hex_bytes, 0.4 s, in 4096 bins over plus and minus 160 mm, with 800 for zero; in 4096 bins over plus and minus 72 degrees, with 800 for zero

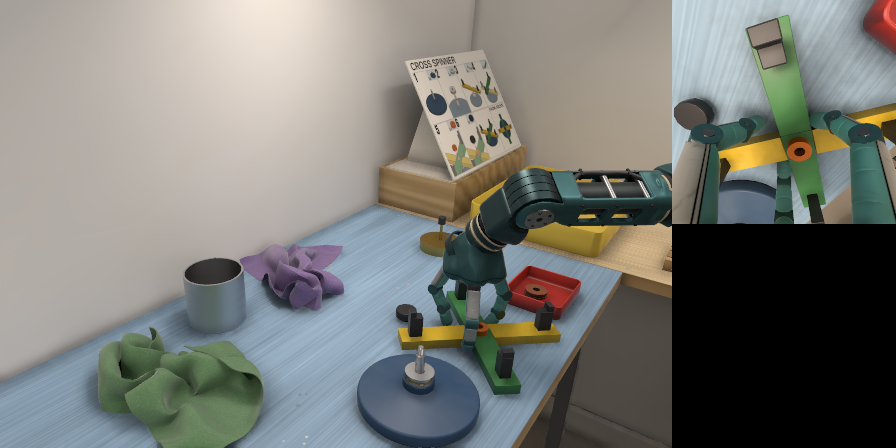R 208 470 692, 0 100 0, 75 0 -66, 62, tips 0 -34 153, 36 21 153, -37 21 153. Camera 487, 0 39 92, 100 0 0

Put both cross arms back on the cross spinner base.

8008008008008008009D7800850805800800800800800800
